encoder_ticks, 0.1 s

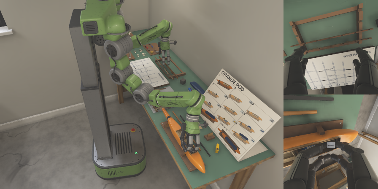R joints 42 0 50 66 108 128 163, 370 -610 72, -16 -45 -88, 22 -88 41, 16, tips 19 -15 146, 18 17 146, -18 6 143, -18 -6 143. L joints -1 -41 95 62 70 -159 161, 418 189 103, 0 0 -100, 0 -100 0, 126, tips 18 74 147, 18 -74 147, -18 -74 147, -18 74 147. Torso joints 719. Base. Camera 68 -1234 998, 9 75 -65, 99 -14 -2
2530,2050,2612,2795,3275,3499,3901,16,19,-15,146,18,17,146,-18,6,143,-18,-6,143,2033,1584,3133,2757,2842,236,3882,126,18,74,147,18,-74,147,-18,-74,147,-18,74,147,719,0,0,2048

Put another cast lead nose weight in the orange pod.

2530,2049,2611,2797,3276,3499,3902,1,19,-9,144,18,9,143,-18,4,142,-18,-3,142,2033,1584,3133,2757,2842,236,3882,126,18,74,147,18,-74,147,-18,-74,147,-18,74,147,719,0,0,2048
